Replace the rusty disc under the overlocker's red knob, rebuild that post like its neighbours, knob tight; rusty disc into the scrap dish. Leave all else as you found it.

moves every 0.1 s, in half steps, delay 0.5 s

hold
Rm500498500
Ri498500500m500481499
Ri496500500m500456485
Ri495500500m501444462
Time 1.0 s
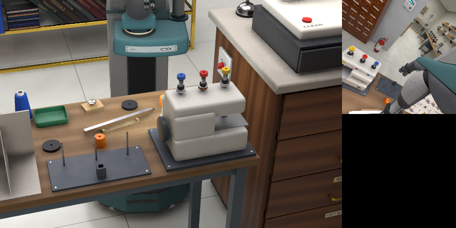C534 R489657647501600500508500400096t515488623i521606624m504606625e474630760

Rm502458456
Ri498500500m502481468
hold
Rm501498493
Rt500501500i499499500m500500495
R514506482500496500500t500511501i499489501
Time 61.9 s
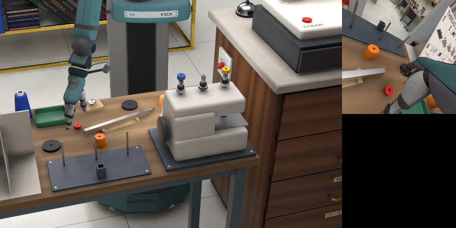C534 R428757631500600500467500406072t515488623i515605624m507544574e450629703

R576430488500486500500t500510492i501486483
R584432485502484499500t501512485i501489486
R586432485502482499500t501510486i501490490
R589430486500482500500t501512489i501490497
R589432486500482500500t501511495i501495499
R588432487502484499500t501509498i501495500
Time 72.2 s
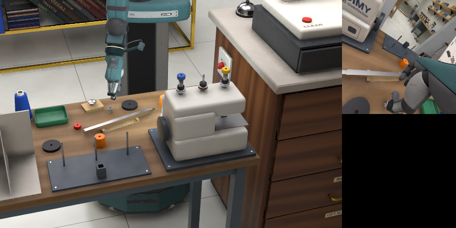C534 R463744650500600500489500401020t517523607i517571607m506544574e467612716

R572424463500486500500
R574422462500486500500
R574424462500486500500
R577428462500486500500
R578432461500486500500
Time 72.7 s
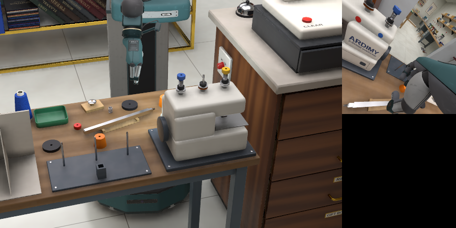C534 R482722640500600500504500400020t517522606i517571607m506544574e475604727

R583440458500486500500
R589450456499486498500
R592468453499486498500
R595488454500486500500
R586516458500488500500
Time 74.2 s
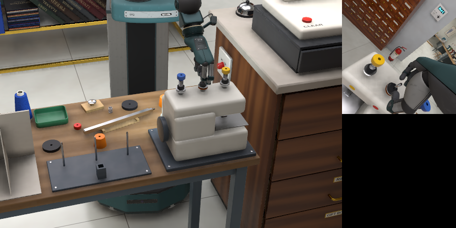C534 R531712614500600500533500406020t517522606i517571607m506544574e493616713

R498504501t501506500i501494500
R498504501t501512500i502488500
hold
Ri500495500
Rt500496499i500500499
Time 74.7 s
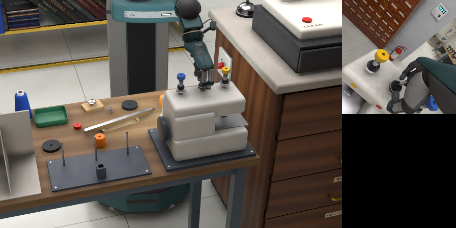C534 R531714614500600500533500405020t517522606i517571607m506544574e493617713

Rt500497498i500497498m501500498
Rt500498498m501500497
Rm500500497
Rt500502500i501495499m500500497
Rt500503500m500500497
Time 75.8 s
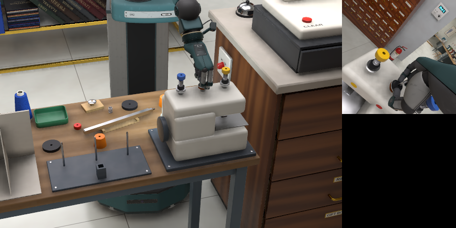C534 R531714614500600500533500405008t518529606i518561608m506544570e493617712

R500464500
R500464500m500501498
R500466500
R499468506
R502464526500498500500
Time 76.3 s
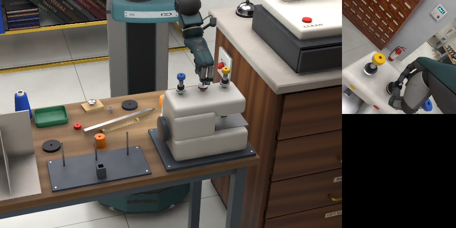C534 R531710614500600500533500405008t518530606i518562608m506544565e492615714

R503468550500496500500
R504504569500494500500
R506544581500494500500
R507566580502494499500
R506574578503494500500
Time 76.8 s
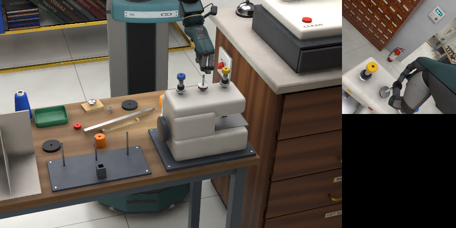C534 R531699616500600500533500406008t518530606i518561608m506545562e491611720

R505576576501492502500
R506578575500492500500
R508578574502494499500
R507578572502492499500
R507578572500492500500
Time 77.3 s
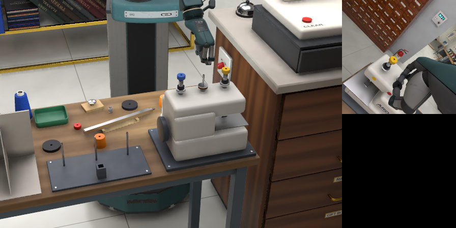C534 R532707635500600500538500407008t518530606i518561608m506545562e490605729

R507578572500492500500
R507578572502490499500
R506578575503490500500
R506578575502490499500
R507580570500490500500
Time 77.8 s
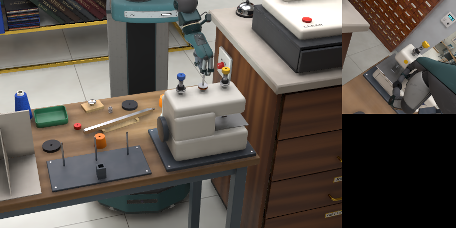C534 R533729656500600500544500410008t518530606i518561608m506545562e494606727

R505582556500490500500
R504580542
R504566522502496499500
R503548508
R501526502
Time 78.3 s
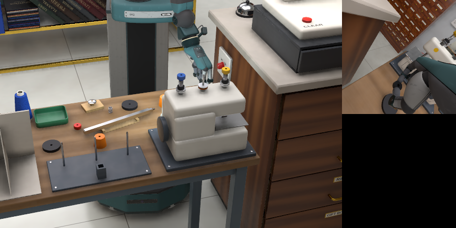C534 R535748674500600500551500414008t518530606i518561608m506545562e502613722

R500512500
R500504500499500498500
hold
hold
Ri500496498
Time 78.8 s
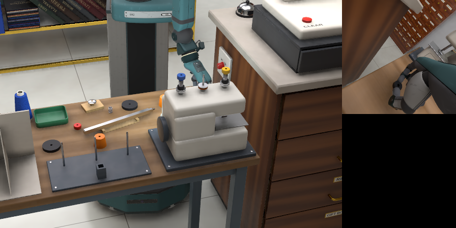C534 R535767683499600500556501417008t518530606i518561608m506545562e512627712

Rt500501500i500499500
Rt500499500i500501500
Rt500496501i500503500
Rt500495500i500504500
hold
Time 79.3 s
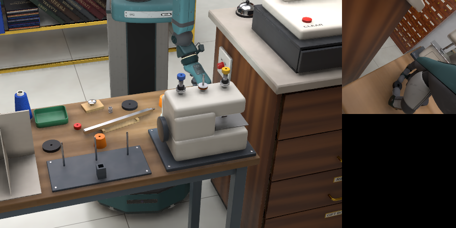C534 R536769683500600500556500417008t518530606i518561608m506545562e512629711

Rt500499499i500504499m500499504
Ri499502499m500499506
Rt499501500m500501507
Rm500500506
Rm500500506
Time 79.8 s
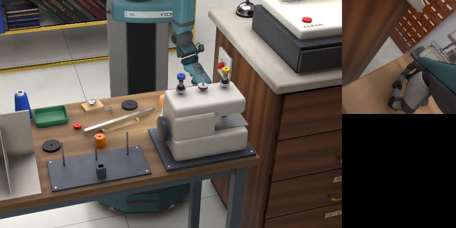C534 R536769683500600500556500417014t518526607i518565609m506545562e512629711

hold
hold
R500486500
R500470500
R498462501
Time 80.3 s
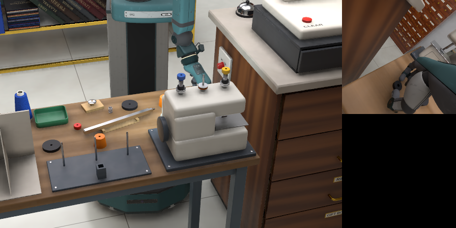C534 R536769683500600500556500417015t517526607i517568608m506544571e512629711

R499456498t499494500i499506500
R498440481500502500500t499493501i499507500
R496426465500506500500t499494500
R496422448500508500500
R495422434501510502500
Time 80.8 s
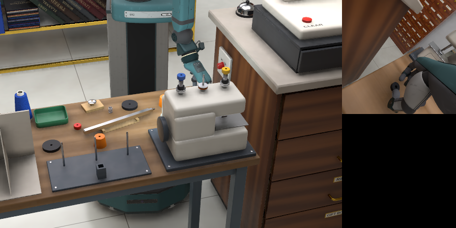C534 R536765683500600500556500417015t517526607i517568608m506544574e510624714

R495422426501510502500
R495424426500510500500
R493424428500510500500
R492424426500508500500
R493424428500508500500
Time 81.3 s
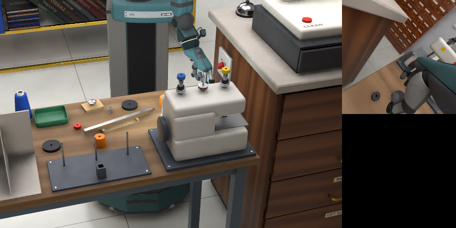C534 R535746674500600500552500414025t516519607i516574608m506544574e500610724

R493424428500508500500
R493424428498506501500
R492424426498506501500
R494426425500508500500
R492428423500508500500
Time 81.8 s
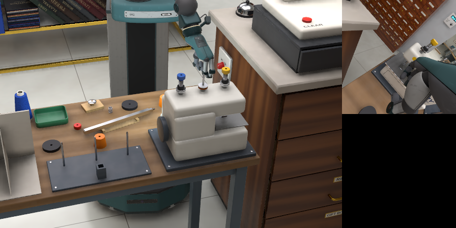C534 R534725654500600500544500410025t516519607i516575608m506544574e492605729

R493434420497506500500
R493446418497506500500
R494486425500506500500
R493526438500504500500
R495548464
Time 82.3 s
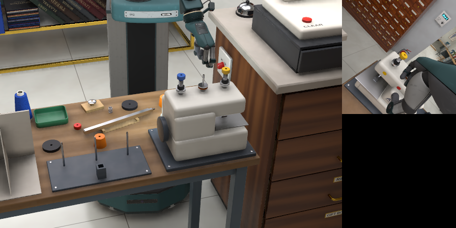C534 R532704634500600501537501407025t516519607i516575608m506544574e490605728

R497552490
R498552501
R498552501
R500546500
R500538500
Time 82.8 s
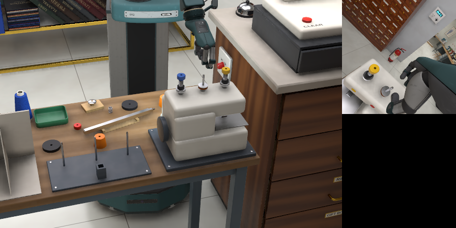C534 R531700615500600501533501406025t516519607i516575608m506544574e492613717

R501522502
hold
R498500501
hold
hold
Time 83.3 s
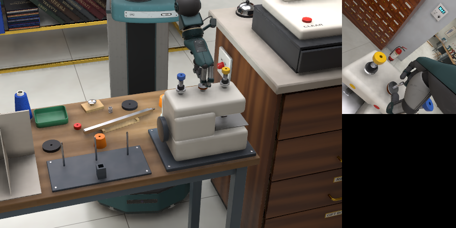C534 R531712614500600500533500406025t516519607i516575608m506544574e493616713

hold
R500502500
R500504500t501505500i501494500
R500504500t502512500i502488500
hold
Ri501495500
Rt499496499i500499499
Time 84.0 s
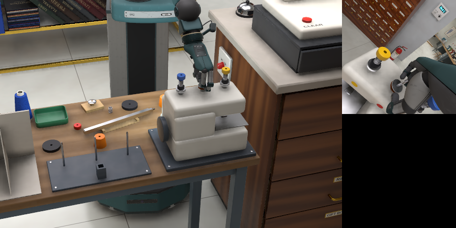C534 R531715615500600500533500406025t516519607i516575608m506544574e493617712

Rt499498498i500497497m500500498
Rt499500498i500494497m500500497
Rm500500497
Rt501504499i501494499m500500497
Rt501502500i501496500m500500497
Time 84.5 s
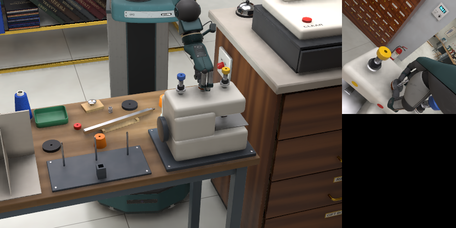C534 R531716615500600500533500406014t517526607i518567609m506544574e493618712

Rm500500497
Rm500500497
hold
R500500500
R500488500
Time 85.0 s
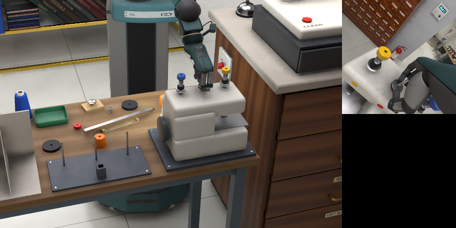C534 R531716614500600500533500406014t517526606i518565607m506544570e493618712

R500472500
R500462500
R500460500
R500462500
R500462500
R500460500
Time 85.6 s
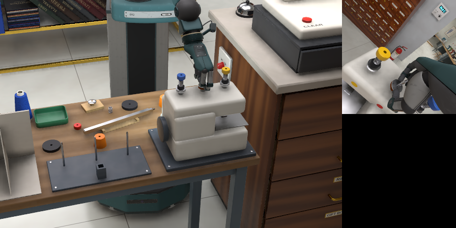C534 R531714614500600500533500406014t517526607i518565608m506544567e493617713

R499462506t500504498i501493497
R501462524
R503468550500496500500t499506498i501492497m500501498
R504502569500494500500
R506542581500494500500
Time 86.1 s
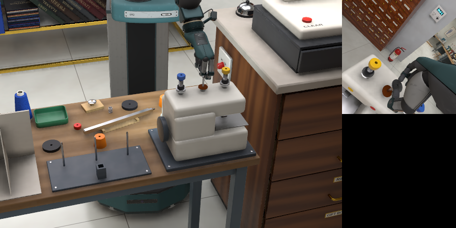C534 R531703614500600500533500406014t518526607i518565608m506544567e492613716

R506564581502494499500m500500498
R506570578503494500500
R506574575501492502500
R506576575500492500500
R506576575502494499500
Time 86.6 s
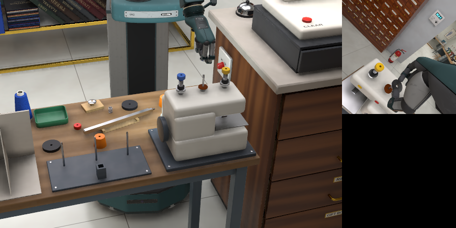C534 R531697624500600499535500406014t517526607i518565608m506545565e490607725

R508576574502492499500
R507576572500492500500
R505574574500492500500
R506574575502490499500
R508576574502490499500
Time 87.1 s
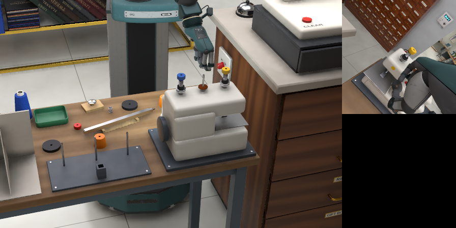C534 R533719648500600500542500409014t517526608i518564608m507545563e492605729

R507578572502490499500
R506578571500490500500
R506580558500490500500
R506580541502492499500
R504566522
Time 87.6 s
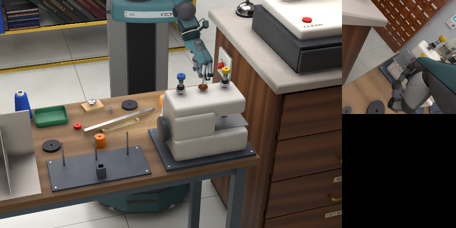C534 R534740668500600500549500413014t517526608i518564608m507545563e499609725

R502546509
R500526503
R500512500
R500504500500500500500
hold
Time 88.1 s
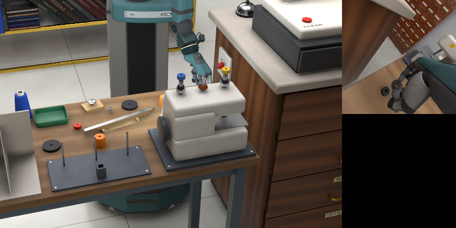C534 R535762683500600500556500417014t517526608i518564608m507545563e510623715

hold
hold
Rt500504498i501494498
Rt500502499i500498499
Rt500499500i500501500
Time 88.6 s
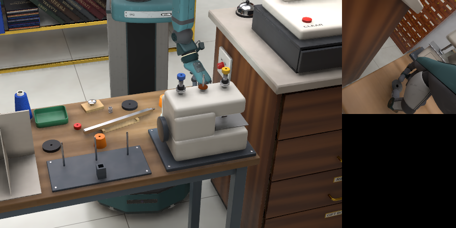C534 R535767684500600500556500417013t517526608i518564608m507545563e512627712

Rt500496500i500503500
Rt499494502i499505500
Rt499496499i499506499m500499505
Rt499500499m500498507
Rt500501498m500498508
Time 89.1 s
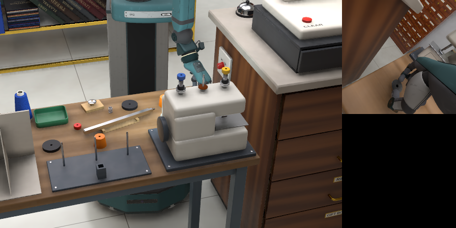C534 R535767684500600500556500417014t517526608i518565609m507545563e512627712

Rm500500506
Rm500501504
Rt500501500
hold
Rm500500501
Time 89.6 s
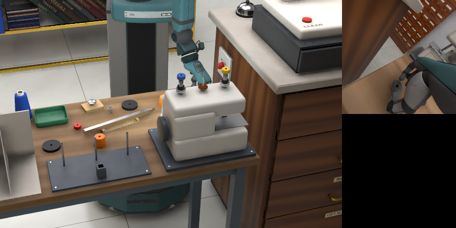C534 R535767684500600500556500417020t516522607i517571608m507543569e512627712

hold
R500490500
R500478500
R500470500
R500464497t500496500i500503500
R498446481500502500500
